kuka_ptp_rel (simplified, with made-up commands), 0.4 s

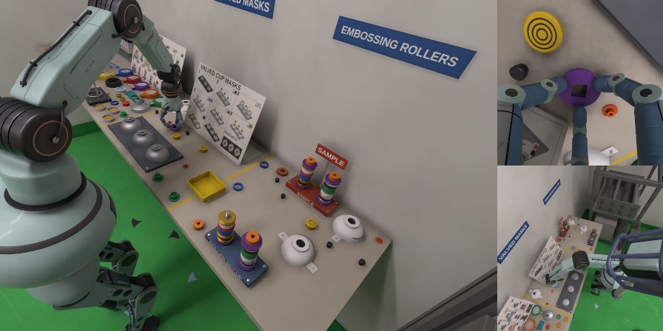R joints -31 49 85 -6 40 -63, 478 303 28, 1 0 -100, -15 99 0, 38, tips 0 -26 146, 24 13 146, -25 14 146. Torso joints 288. Base. Camera -3 -640 678, 57 51 -65, 73 -67 11

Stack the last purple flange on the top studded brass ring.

PTP_REL {A1 0.31, A2 -9.64, A3 3.21, A4 0.64, A5 6.32, A6 1.53}
GRIP(23.2)
SET_thumb({thumb_x 0.0, thumb_y 3.7, thumb_z -1.5})
SET_index({index_x -4.0, index_y -2.5, index_z -1.9})
SET_middle({middle_x 4.1, middle_y -2.5, middle_z -2.0})
